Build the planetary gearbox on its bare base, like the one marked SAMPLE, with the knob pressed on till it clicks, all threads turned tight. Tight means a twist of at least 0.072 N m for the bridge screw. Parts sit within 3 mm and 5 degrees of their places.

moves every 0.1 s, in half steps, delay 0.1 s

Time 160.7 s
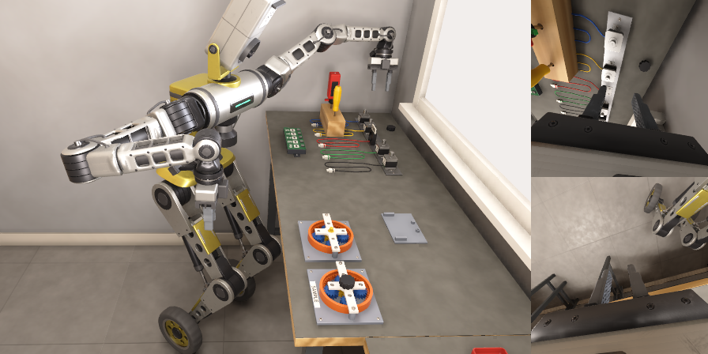C531 R471671472500600500504500600030e401630472 L625656687504597474599500517046e556601673

L546544495500428500500
L547550497500428500500
L547558497502432499500
L543568496502436499500
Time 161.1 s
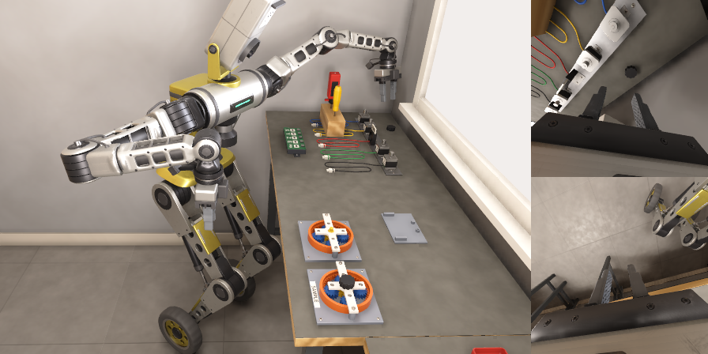C531 R471671472500600500504500600030e401630472 L635667686517597480575500566046e560604670

L532566497500450500500
L519554501500472500500
L509534502499490498500
L502512499499498498500
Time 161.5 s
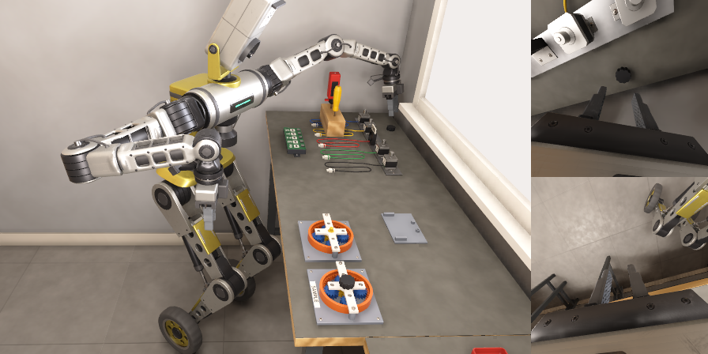C531 R472671472500600500504500600030e401630472 L641680685522597487552500586046e564609668

hold
hold
hold
L502514501500498500500
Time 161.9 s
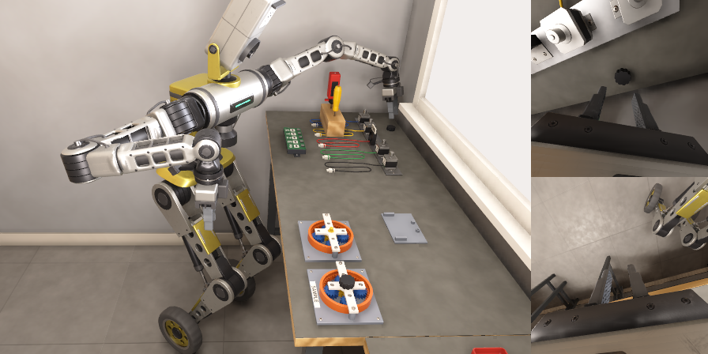C531 R471671472500600500504500600030e401630472 L641681685522597487551500586046e564609668

L507530502500496500500
L507542502500494500500
L505544503
L504540501500498500500
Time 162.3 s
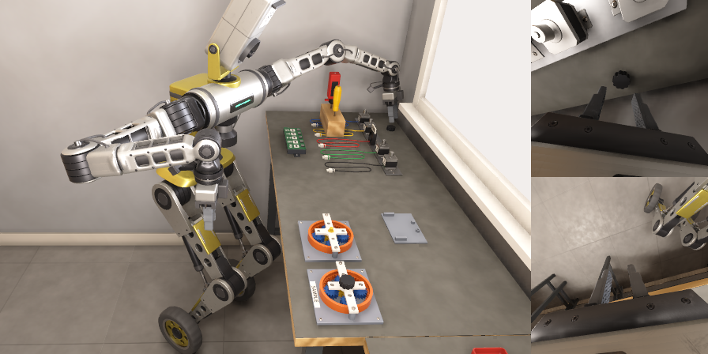C531 R471671472500600500504500600030e401630472 L642688686523597487549500587046e566615667

L502534499
L500524500
L500516500
L500508500
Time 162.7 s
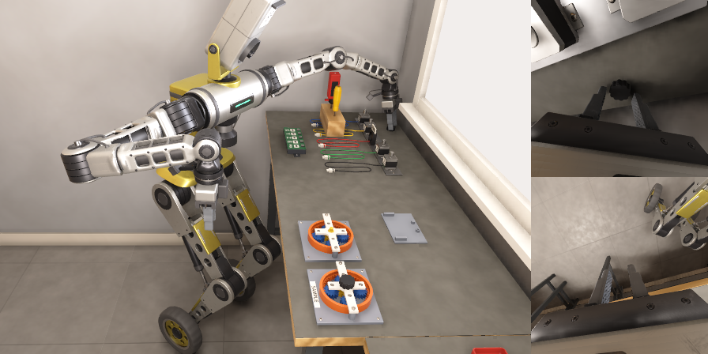C531 R471671472500600500504500600030e401630472 L643695686523597488548500588046e567619666

hold
hold
L500500500500500500460
L500500500500500500460
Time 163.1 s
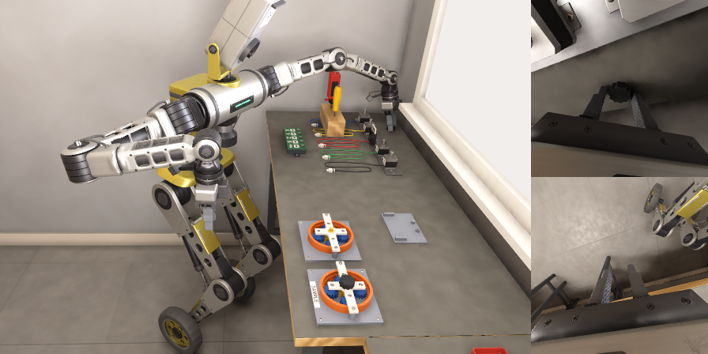C531 R471671472500600500504500600030e401630472 L643695686523597488548500588044e567619666

L500500500500500500460
L500500500500500500490
L500500500500500500490
L500500500500500500490
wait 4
L498480501
L495460497500502500500
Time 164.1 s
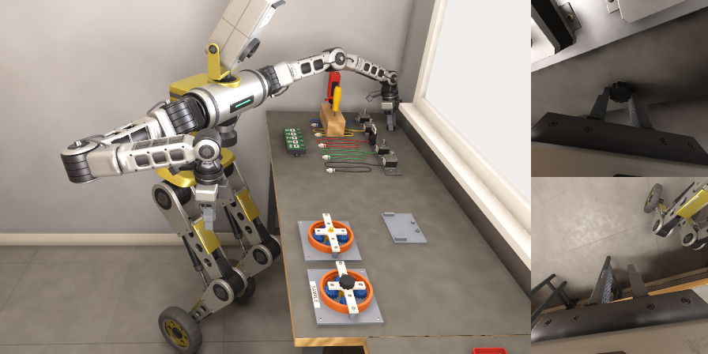C531 R472671472500600500504500600030e401630472 L643694686523597488548500588034e567617666

L484446486500514500500
L473442477500526500500
L461442465500536500500
L446448451500550500500
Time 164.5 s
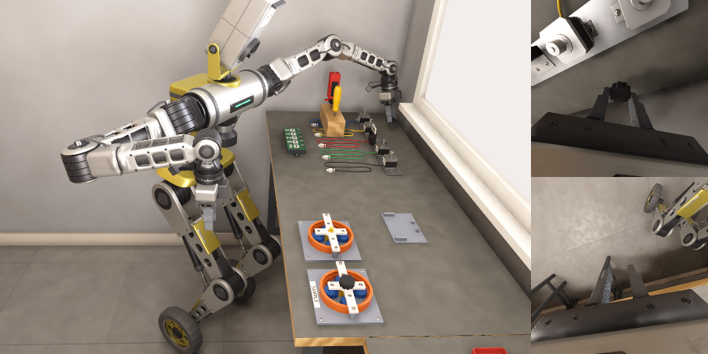C531 R471671472500600500504500600030e401630472 L637681681521597484563499578034e560605670

L439454439500560500500
L438460428498566501500
L444468422499568502500
L450474419501566502500
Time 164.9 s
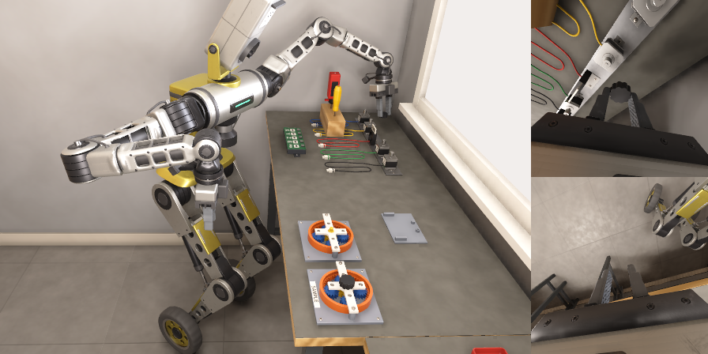C531 R471671472500600500504500600030e401630472 L623673666510597476592500539034e551593673

L453478416500566500500
L457482415500566500500
L463486413498566501500
L466492412498566501500
